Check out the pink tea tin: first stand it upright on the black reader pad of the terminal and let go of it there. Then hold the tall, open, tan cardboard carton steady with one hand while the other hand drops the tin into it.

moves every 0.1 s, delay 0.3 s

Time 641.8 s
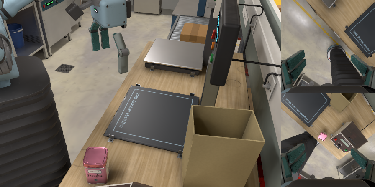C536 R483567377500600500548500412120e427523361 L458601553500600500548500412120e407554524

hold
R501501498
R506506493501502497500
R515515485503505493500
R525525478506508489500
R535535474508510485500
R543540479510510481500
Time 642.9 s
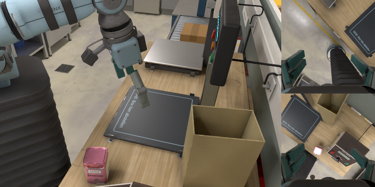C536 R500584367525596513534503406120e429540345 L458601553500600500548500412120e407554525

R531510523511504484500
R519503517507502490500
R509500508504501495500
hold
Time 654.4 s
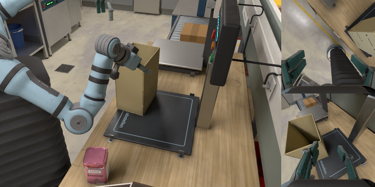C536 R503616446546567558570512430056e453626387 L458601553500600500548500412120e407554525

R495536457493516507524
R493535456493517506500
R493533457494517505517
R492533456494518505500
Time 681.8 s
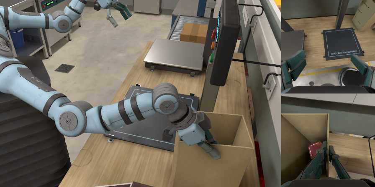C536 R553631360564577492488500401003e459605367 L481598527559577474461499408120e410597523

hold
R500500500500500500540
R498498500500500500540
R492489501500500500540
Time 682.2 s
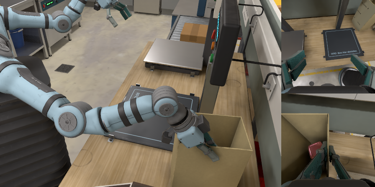C536 R553633360564577493488500401003e459606367 L481598527559576474461499408120e410597523

R485478501500500500540
R480466502
R479458502500500500540
R481454502500500500533
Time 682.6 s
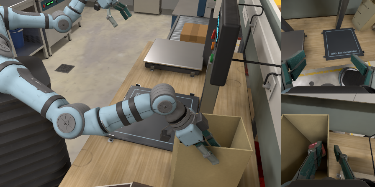C536 R551630360564577493488500401043e458606366 L481598527559577474461499408120e410597523

R484454502500500501540
R488459501501500501533
R493468501
R496482501
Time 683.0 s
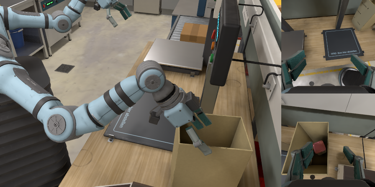C536 R543612361565576492488500401094e455602359 L481598527559577474461499408120e410597523

hold
hold
hold
hold
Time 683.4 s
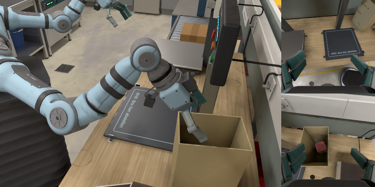C536 R540601361564577493488501401119e458597360 L481598527559576474461499408120e410597523

hold
hold
R500499500
hold
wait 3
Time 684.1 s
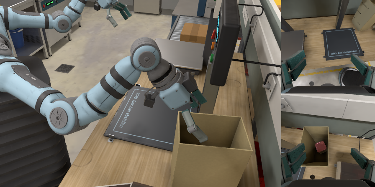C536 R540601361564577493488501401120e458596360 L481598527559576474461499408120e410597523

hold
hold
hold
hold
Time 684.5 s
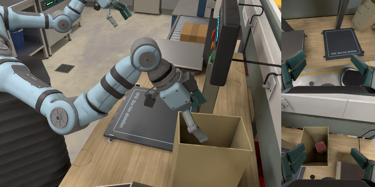C536 R540601361564577493488501401120e458596360 L481598527559576474461499408120e410597523

hold
hold
hold
hold
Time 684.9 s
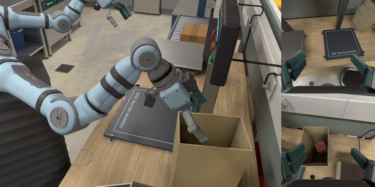C536 R540601361564577493488501401120e458596360 L481598527559576474461499408120e410597523

done
